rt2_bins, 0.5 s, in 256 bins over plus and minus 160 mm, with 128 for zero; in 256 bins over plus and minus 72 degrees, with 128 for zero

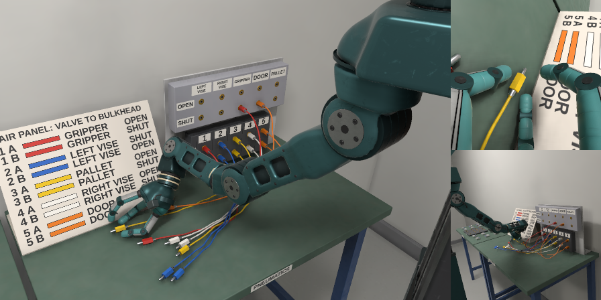R 618 6 25, 54 63 -56, 84 -35 42, 43, tips 0 -29 152, 26 15 153, -26 15 152. Base. Camera -2 603 739, 41 -76 -50, -87 -50 5

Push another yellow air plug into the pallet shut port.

0 121 116 145 130 126 127 161 128 128 128 128 128 128 128 128 128 128 128 128
